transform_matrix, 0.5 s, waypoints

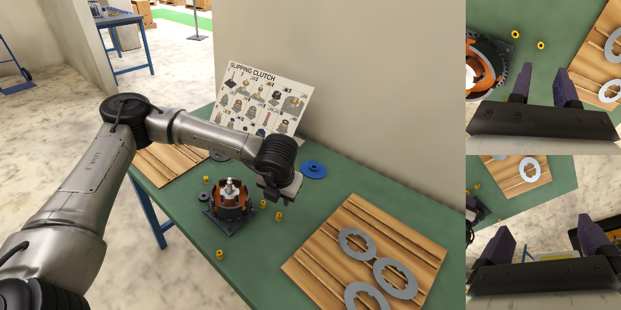R 534 1 437, 0 0 -100, 0 -100 0, 94. L 504 335 151, 30 10 -95, 43 -90 4, 34. Base. Camera 203 72 613, 39 65 -65, 86 -52 0
right matrix: 1.000 0.000 0.000 0.534 0.000 -1.000 -0.001 0.001 0.000 0.001 -1.000 0.437; gripper: 0.094
left matrix: 0.850 0.430 0.303 0.504 0.419 -0.902 0.103 0.335 0.318 0.040 -0.947 0.151; gripper: 0.034
base: 0.000 0.000 0.000

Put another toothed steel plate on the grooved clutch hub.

right matrix: 1.000 0.000 0.000 0.534 0.000 -1.000 0.000 0.001 0.000 0.000 -1.000 0.437
left matrix: 0.633 0.718 0.290 0.634 0.655 -0.696 0.295 0.200 0.413 0.003 -0.911 0.071
